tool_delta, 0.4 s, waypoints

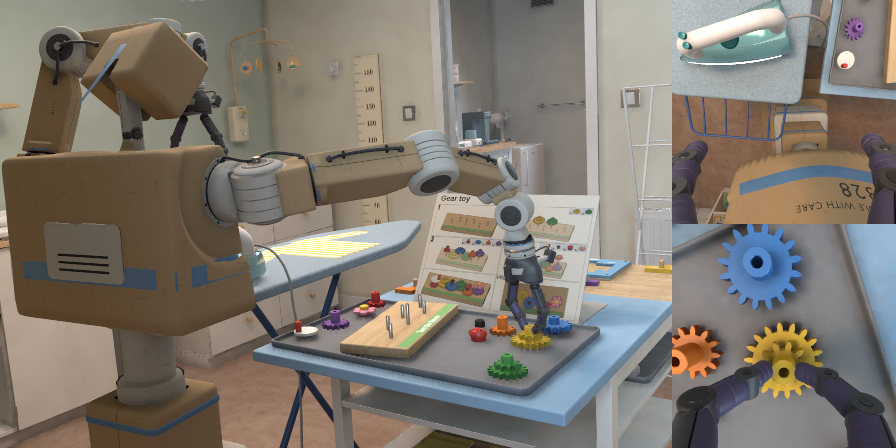R 356 444 1381, 11 99 5, 45 0 -89, 15, tips 0 -17 146, 0 15 146. L -308 76 1565, 0 100 0, 86 0 -51, 126, tips 0 75 146, 0 -74 147. Base. Camera 489, -1 15 99, 100 7 0

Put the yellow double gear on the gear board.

R487479422501501496486t500508497i500488495 L500500500500500500500 B500500500
